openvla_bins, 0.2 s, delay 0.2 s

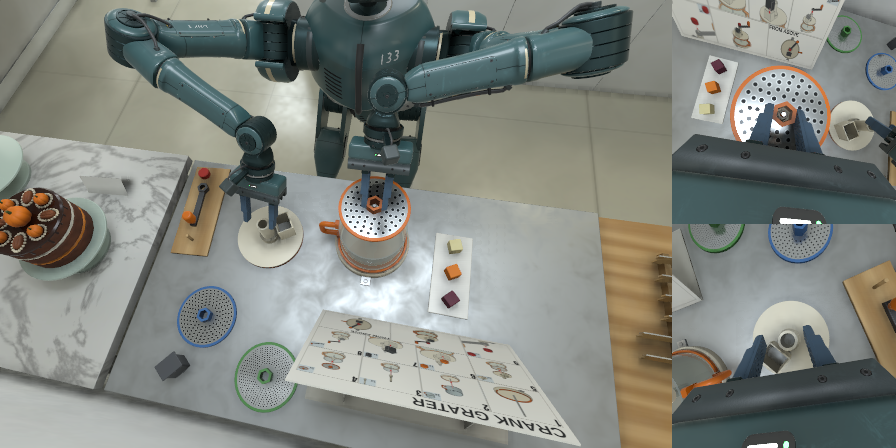R -175 -10 813, -11 77 63, -95 -27 17, 52. L 76 -44 693, -4 83 56, -98 -14 14, 29. Base. Camera 1648, -7 -39 -92

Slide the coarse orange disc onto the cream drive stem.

128 128 128 128 128 128 121 129 131 136 128 128 128 0 128 128 128
